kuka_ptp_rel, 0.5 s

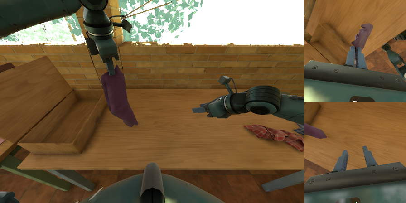R joints 81 77 -82 133 66 -51 32, 447 -212 274, 60 37 -71, 53 -85 1, 42. L joints 119 34 -90 95 99 -102 1, 481 155 435, 25 11 -96, -83 -49 -28, 5. Torso joints 454. Base. Head 0 40. Camera 114 0 591, 77 0 -64, 0 -100 0

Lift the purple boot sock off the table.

R: PTP_REL {A1 -0.12, A2 -0.02, A3 -0.07, A4 0.02, A5 -0.22, A6 0.09, A7 0.10}
L: PTP_REL {A1 0.68, A2 8.31, A3 1.76, A4 12.47, A5 -4.00, A6 6.08, A7 -11.43}
L: GRIP(4.4)
SET_torso({t1 1.0})
